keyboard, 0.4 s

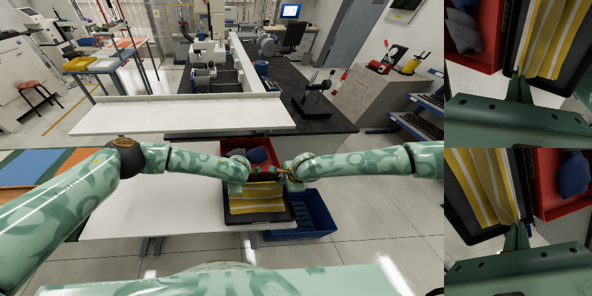R 263 574 320, 0 96 30, -5 -30 95, 3. L 44 573 308, 0 96 30, 5 30 -95, 3. Base. Head -3 48. Camera 687, 0 74 67, 100 0 0

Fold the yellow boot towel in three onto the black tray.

R> a1 r1 w12 k3 z3 L> r1 w13 k3 z3
